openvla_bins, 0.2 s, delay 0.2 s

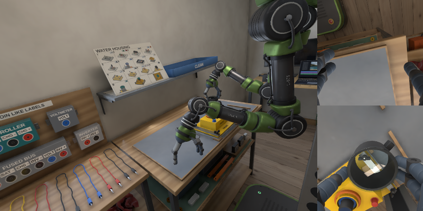R 417 -61 1159, 16 92 36, 97 -21 10, 67, tips 0 -40 145, 12 45 146, -12 44 147. L 131 226 669, 15 93 34, -91 26 -31, 109, tips 0 64 146, 12 -63 147, -12 -63 147. Base. Camera 586, -16 -92 -35

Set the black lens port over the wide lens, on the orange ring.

114 146 94 123 96 115 106 128 128 128 128 128 128 128 128 128 128 128 128 128 128 128 222 128 128 128 128 128 128 128 128 128 128 128 128
